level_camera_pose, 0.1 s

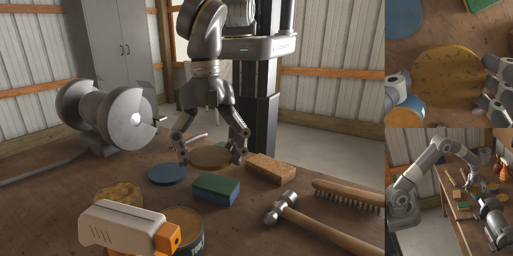R 25 261 492, 2 100 -7, 98 -1 17, 95, tips 0 -61 176, 30 51 178, 0 57 178, -30 50 178. Camera 1235, -2 37 93, 100 6 0
R506565373502600493598499517095t500500500i500500500m500500500r500500500

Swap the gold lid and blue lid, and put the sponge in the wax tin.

R521565378504600494593498537081t500510500i500496500m500488500r500497500
